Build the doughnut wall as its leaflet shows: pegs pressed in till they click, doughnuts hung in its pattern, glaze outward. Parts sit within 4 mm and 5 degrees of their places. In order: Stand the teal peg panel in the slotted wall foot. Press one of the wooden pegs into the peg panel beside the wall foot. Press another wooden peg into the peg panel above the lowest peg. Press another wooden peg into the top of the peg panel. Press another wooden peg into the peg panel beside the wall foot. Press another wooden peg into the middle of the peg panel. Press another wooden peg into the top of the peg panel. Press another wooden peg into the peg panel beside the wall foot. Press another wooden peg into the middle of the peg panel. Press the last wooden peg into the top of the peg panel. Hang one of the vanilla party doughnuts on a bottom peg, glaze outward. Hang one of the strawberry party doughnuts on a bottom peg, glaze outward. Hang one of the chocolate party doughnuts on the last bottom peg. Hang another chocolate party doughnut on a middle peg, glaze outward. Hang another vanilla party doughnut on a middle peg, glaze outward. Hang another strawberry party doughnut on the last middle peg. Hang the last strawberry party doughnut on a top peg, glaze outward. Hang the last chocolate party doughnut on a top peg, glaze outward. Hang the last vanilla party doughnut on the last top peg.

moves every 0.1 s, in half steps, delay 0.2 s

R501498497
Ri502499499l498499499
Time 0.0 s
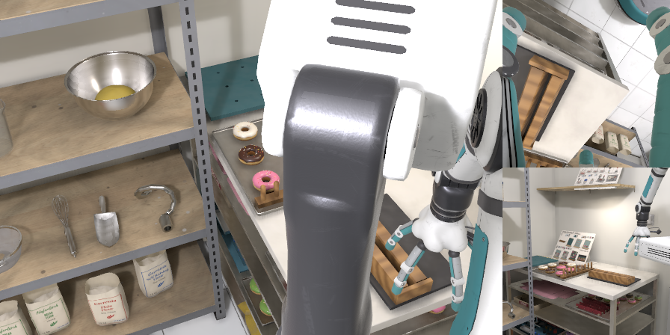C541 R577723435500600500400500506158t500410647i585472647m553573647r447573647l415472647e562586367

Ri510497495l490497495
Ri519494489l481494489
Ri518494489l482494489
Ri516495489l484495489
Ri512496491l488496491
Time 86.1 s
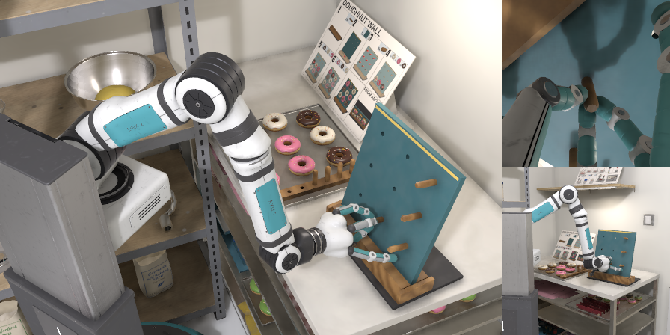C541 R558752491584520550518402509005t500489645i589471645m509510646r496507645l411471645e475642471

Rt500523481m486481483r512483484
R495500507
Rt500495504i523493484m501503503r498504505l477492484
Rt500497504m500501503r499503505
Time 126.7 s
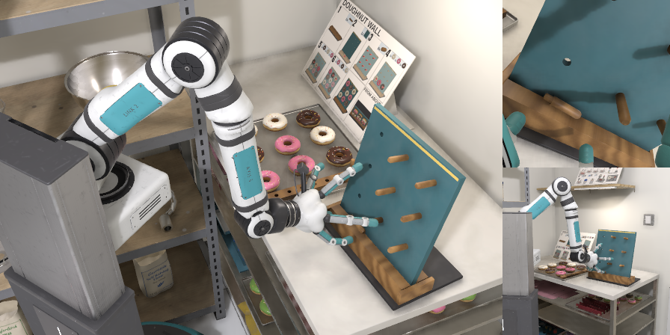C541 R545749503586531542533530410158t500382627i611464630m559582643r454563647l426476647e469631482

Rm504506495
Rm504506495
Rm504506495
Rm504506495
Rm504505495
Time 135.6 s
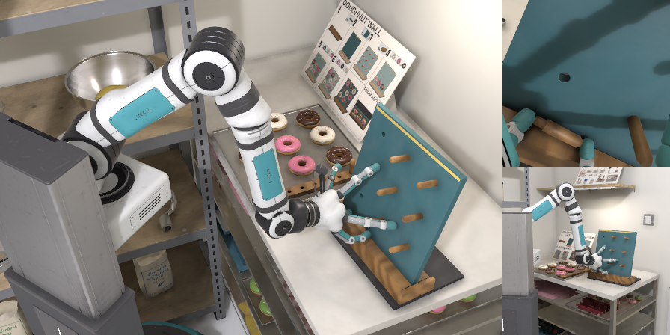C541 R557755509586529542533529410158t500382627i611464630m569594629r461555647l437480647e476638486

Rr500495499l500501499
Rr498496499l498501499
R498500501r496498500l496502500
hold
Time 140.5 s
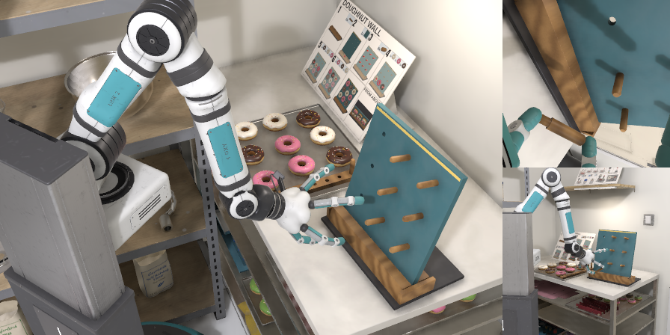C541 R534751495580554525550462423158t500381627i611464630m569594629r465555649l443483648e456620485

R491502491466484504500
R492504493466484504500
R492504493466484504500
R491504491466482504500
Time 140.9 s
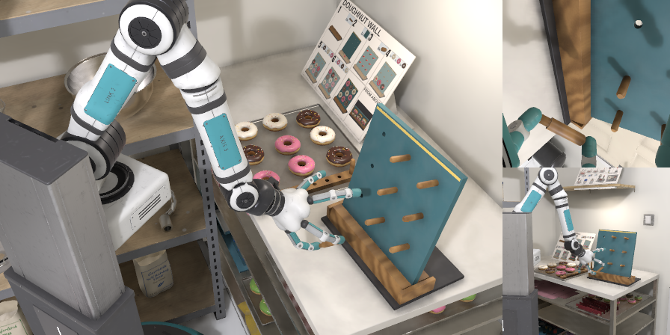C541 R532752493576562520560445441158t500381627i611464630m569594629r465555649l443483648e452617488

R491502491467482506500
R491502491468480508500
R491504491470480507500
R491504491470480507500
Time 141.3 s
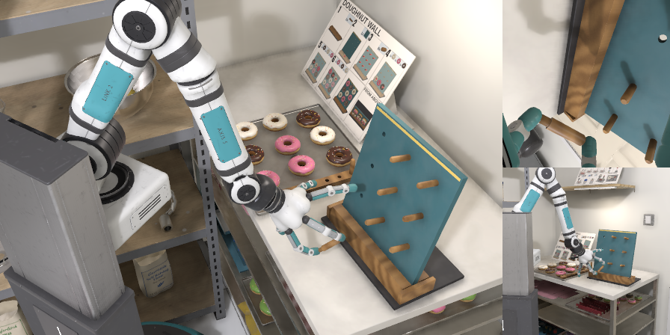C541 R531753491571569513568436464158t500381627i611464630m569594629r465555649l443483648e449615489

R492504493471480509500
R491502491471478509500
R491504491472478511500
R491504491473478512500
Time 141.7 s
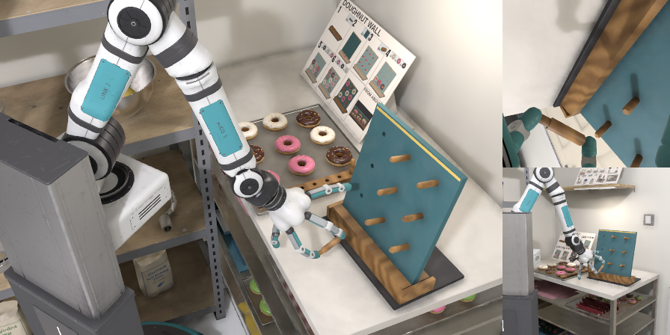C541 R529754490565576508576436490158t500381627i611464630m569594629r465555649l443483648e447614491

R491504491473476512500
R491504491473476512500
R491504491475476513500
R491504491476474515500
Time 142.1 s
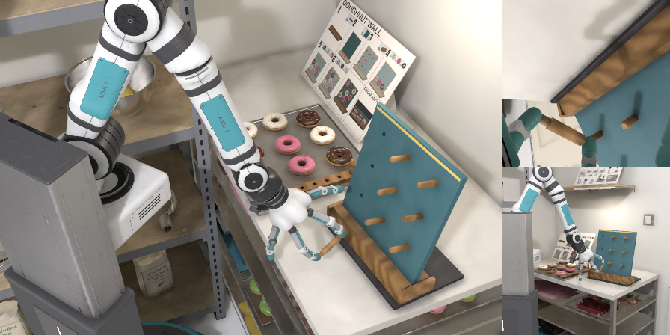C541 R526756487557582502581443517158t500381627i611464630m569594629r465555649l443483648e445613492

R490504490476474515500
R490504490478474514500
R490504490481472515500
R490506490482472517500
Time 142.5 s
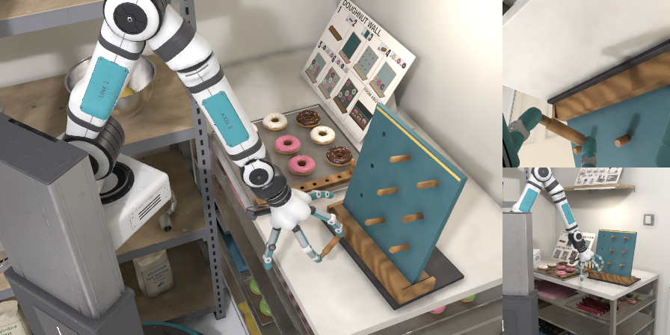C541 R524757485548588497580457541158t500381627i611464630m569594629r465555649l443483648e445613492

R490506490483472518500
R490504490483470518500
R490502490485470519500
R492504489488470520500
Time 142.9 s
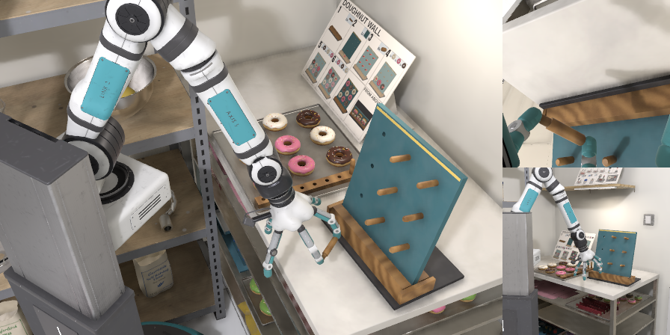C541 R522759483538592494573474563158t500381627i611464630m569594629r465555649l443483648e446613492

R492504489490470519500
R490506490492468520500
R490506490492468520500
R489504488494468519500
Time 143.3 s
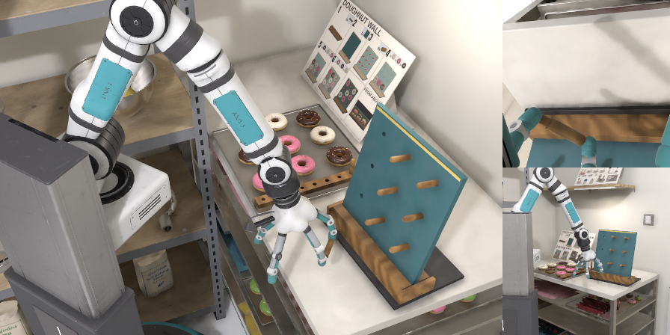C541 R520760481526596493559490580158t500381627i611464630m569594629r465555649l443483648e447614492

R489504488497468520500
R490506490500468521500
R492510489501468520500
R490524490503472519500
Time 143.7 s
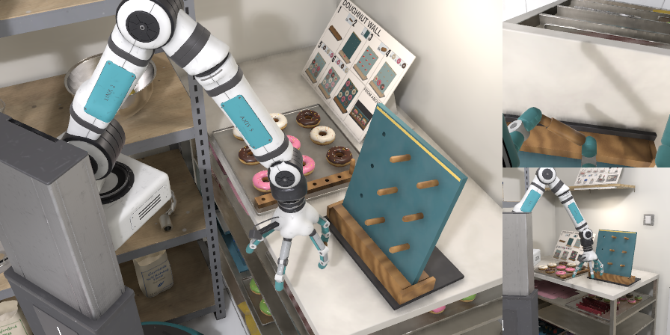C541 R517761479512599495539500592158t500381627i611464630m569594629r465555649l443483648e450616490

R491540491504476516500
R495554496502486508500
R496558497501494502500
R497548499
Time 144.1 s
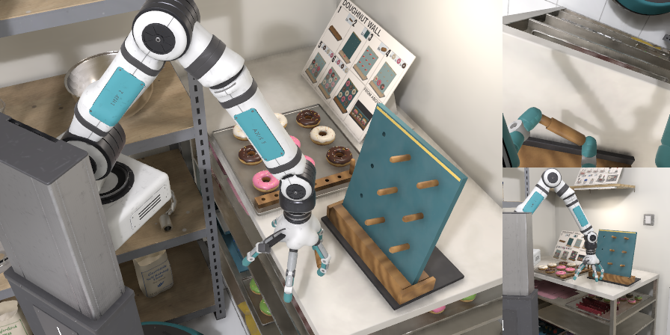C541 R515768477500600499520501598158t500381627i611464630m569594629r465555649l443483648e457620488

R498534501
R498522501
R498512501
R500506500
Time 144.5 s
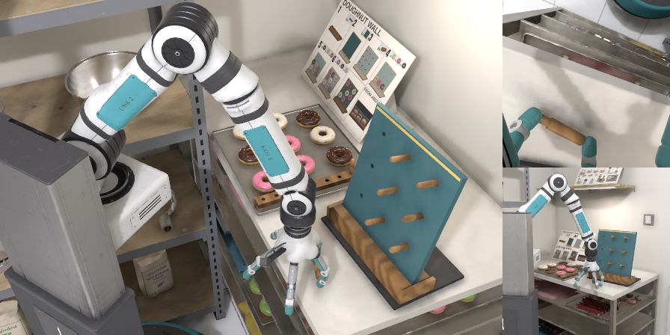C541 R515778477500600499519501598158t500381627i611464630m569594629r465555649l443483648e464626486

hold
hold
hold
R497500499503500501500
R497502499504500500500
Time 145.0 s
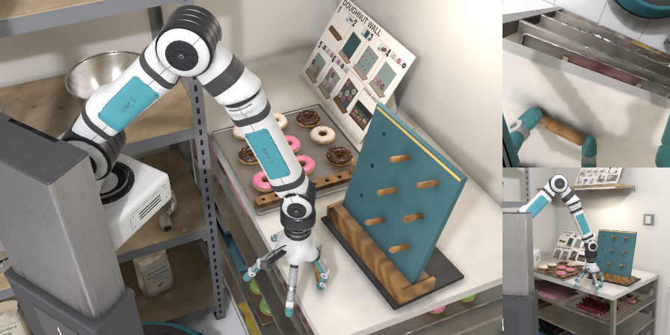C541 R515779477500600499519501598158t500381627i611464630m569594629r465555649l443483648e466627486

hold
hold
Rr495497498l494496497
Rr490497497l495495497
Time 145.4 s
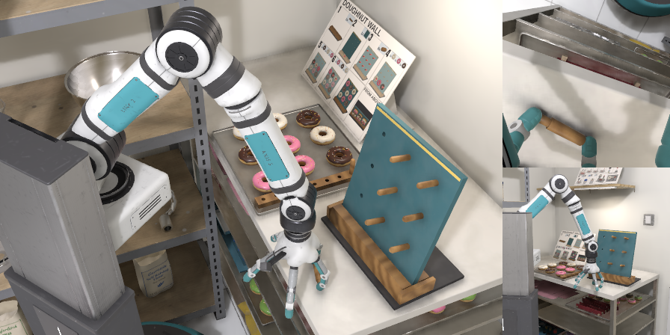C541 R515779476500600501519499598158t500381627i611464630m569594629r465555649l443483648e466628485

Rr491504499l487495498
Rr496508500l489499500
Rr504507501l494502501
Rr502504501l498501501
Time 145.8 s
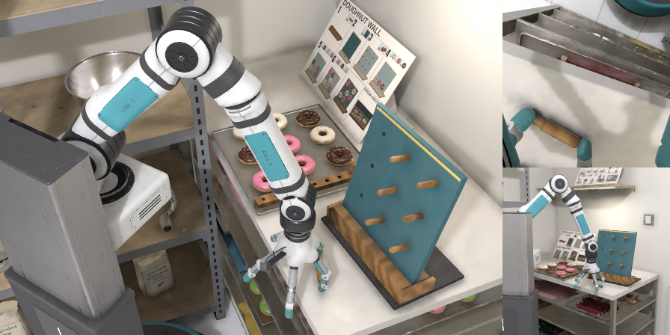C541 R515779476500600501519499598158t500382627i611464630m569594629r457554647l437478646e466628485

Rr501500500l501500501
Rr498499500l502499500
Rr499498499
Rr499499499
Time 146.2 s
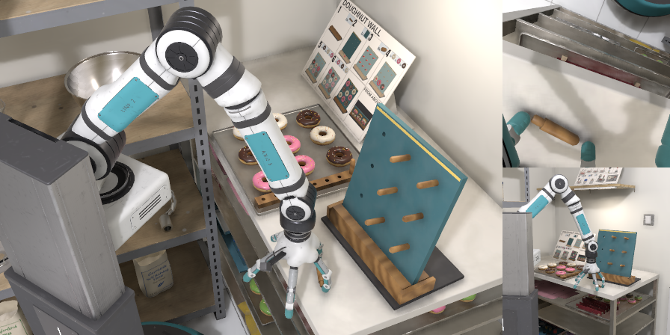C541 R515779476500600501519499598158t500381627i611464630m569594629r458561648l430479647e466628485

hold
hold
R498480501
R498458501
R497448499
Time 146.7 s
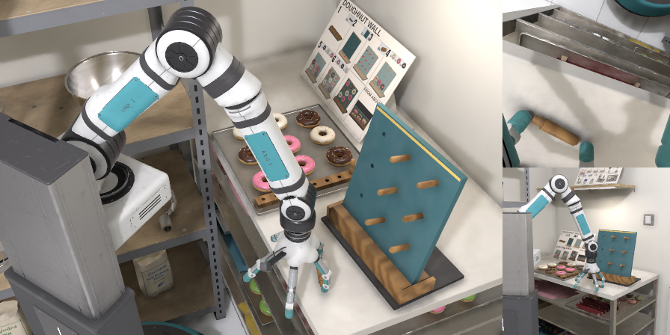C541 R515779476500600501519499598158t500381627i611464630m569594629r457559647l432478647e466628485

R497452499
R498470501
hold
hold
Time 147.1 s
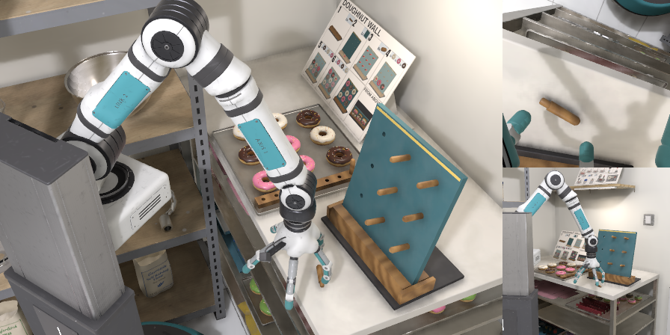C541 R515770476500600501519499598158t500382627i611464630m569594629r457559647l432478647e460622486

hold
Rt500506505i493502506m495493506r509487501l495498500
Rt500521516m492490510l485495496
Ri494502505m491488510r508488501l485495496
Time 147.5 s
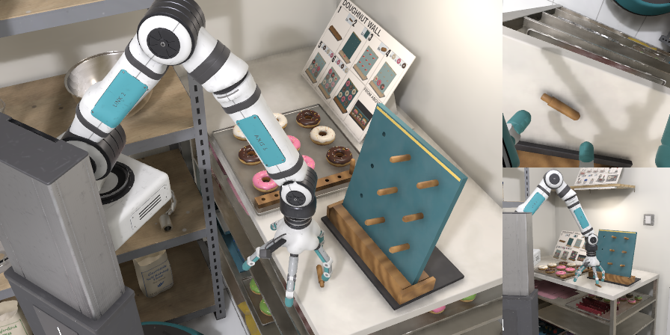C541 R515769477500600501519499598158t500382627i611464630m569594629r457559647l432478647e459622487

Rt500523514m491488509r507490501l485495495
Rt500525511m491488508r506491501l488496496
Rt500525510m491487507r506491501l491497497
Rt500526507m491487506r506491500l493498498
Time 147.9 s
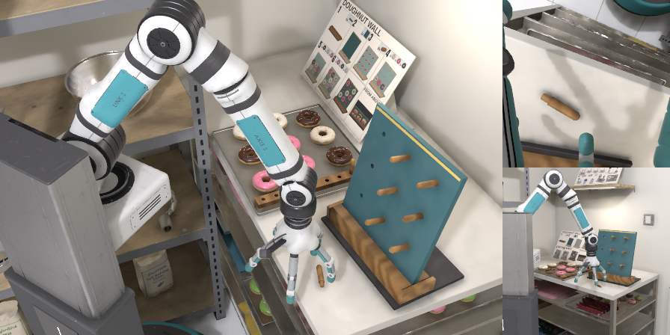C541 R515769477500600501519499598154t500403643i605466635m560582640r467546648l417473643e459622487

Rt500526505m490487506r507491500l494498498
Rt500523502m490487504r507491499l494498498
Rt500518500m490487503r507491499l495498498
Rt500512499m490486503r507491499l495498498
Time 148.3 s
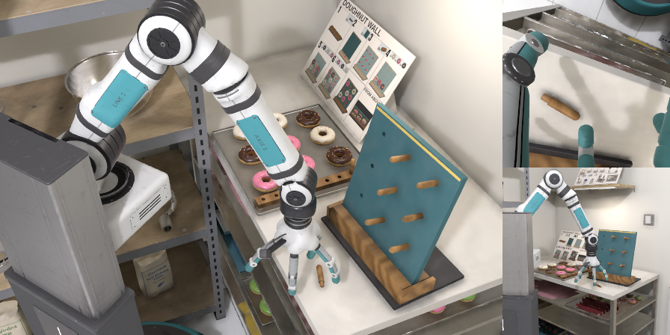C541 R515769477500600501519499598111t500436654i604466635m549567648r474535649l407470640e459622487

Rt500511497m490486501r506492498l495498498
R500498500t500513495m488483500l494498497
R505494502494496506500t500513494m488483499r502497499
R514490504487492509500t500511495m488483498l497499498
